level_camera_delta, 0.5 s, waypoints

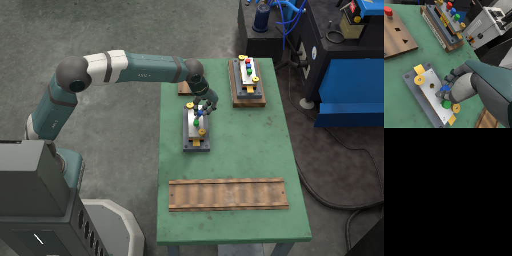R 36 1070 884, -32 94 -10, 89 33 30, 13, tips 14 33 125, 24 60 126, 6 63 125. Base. Camera 1171, 1 80 60, 100 -1 0

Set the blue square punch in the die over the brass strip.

R488502495510500471487t502509497i499496498m500496498 B500500500
